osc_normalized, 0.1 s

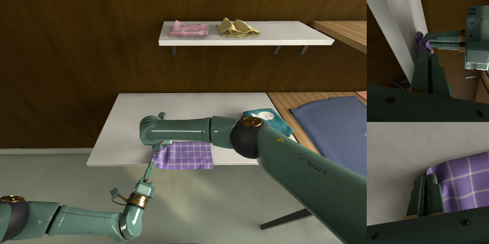R 526 102 789, 37 0 -93, 0 -100 0, 2. L 422 132 784, 98 -21 0, -9 -41 91, 3. Base. Head 0 48. Camera 155 0 1346, 67 0 -74, 0 -100 0

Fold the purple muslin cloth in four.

[-0.003, -0.010, 0.012, 0.000, 0.000, 0.000, 0.99, -0.002, -0.011, 0.022, 0.092, -0.023, -0.001, 1.00, 0.000, 0.000, 0.000, 0.000, 0.000]
